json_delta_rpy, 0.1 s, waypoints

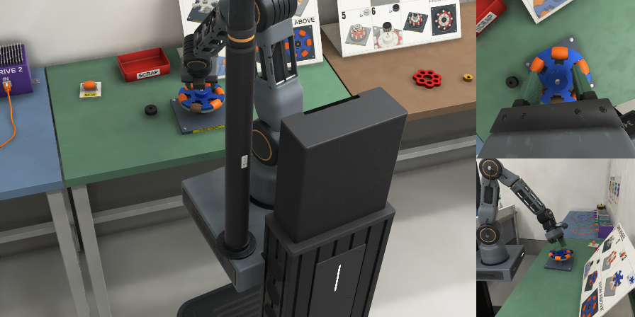R 439 19 110, 45 -25 -86, -47 -88 0, 54. Base. Camera -918 626 1207, 65 -35 -68, -46 -89 2

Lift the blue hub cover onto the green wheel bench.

{"arm": {"position": {"x": -0.1, "y": -0.7, "z": -8.8}, "rotation": {"roll": 0.2, "pitch": 0.3, "yaw": 0.1}}, "base": {"forward": 0.1, "left": 0.0, "turn_left": 0.0}}
